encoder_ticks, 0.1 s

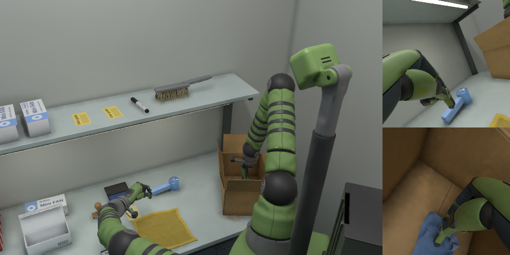R joints 74 31 7 122 -130 17 128, 243 -654 31, -15 28 -95, 30 -90 -31, 4, tips 17 24 147, 15 51 144, 6 34 74. L joints -8 95 33 51 -139 -47 67, 608 -335 121, -22 -67 -71, -2 73 -69, 0, tips 16 -41 145, 14 -54 147, 7 -33 80. Torso joints 533. Camera 14 813 1283, 28 -80 -53, -94 -34 1
2885,2404,2127,3435,567,2245,3499,4,17,24,147,15,51,144,6,34,74,1959,3130,2419,2628,469,1512,2811,0,16,-41,145,14,-54,147,7,-33,80,533

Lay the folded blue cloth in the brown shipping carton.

2885,2404,2127,3435,567,2245,3499,14,15,20,147,15,62,144,6,34,77,1959,3130,2419,2628,469,1512,2811,0,13,-36,144,14,-53,146,7,-34,80,533
